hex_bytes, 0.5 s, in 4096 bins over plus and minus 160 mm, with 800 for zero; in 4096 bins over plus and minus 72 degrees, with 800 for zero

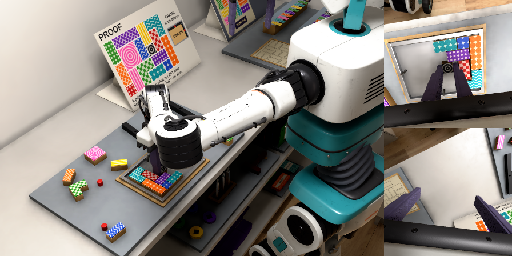R 196 729 1432, -1 100 1, -92 -1 -38, 128. L -96 943 964, 0 100 0, -58 0 -81, 23. Base. Camera 992, 0 63 77, 100 0 0

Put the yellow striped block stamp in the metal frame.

8008008008008008000008018028037FB805801B34800800800
